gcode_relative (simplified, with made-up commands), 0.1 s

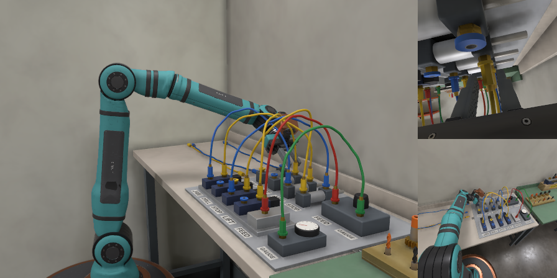R 705 -47 87, 33 -77 -55, 92 40 -2, 26. Camera 443 -1340 453, -2 98 -21, 100 1 -2

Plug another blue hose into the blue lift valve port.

G91 G1 X-6.7 Y13.1 Z8.0 A-0.6 B4.6 C3.1 S26.0
